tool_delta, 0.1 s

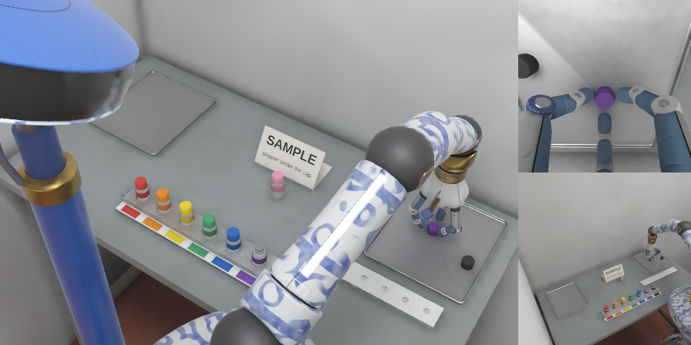R 363 1103 909, 0 100 0, -44 0 90, 32, tips 0 -24 146, 21 12 146, -21 12 146. Base. Camera 1134, 0 72 69, 100 0 0

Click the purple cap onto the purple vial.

R500500509500500500495t500503499i496498499m504498499 B500500500
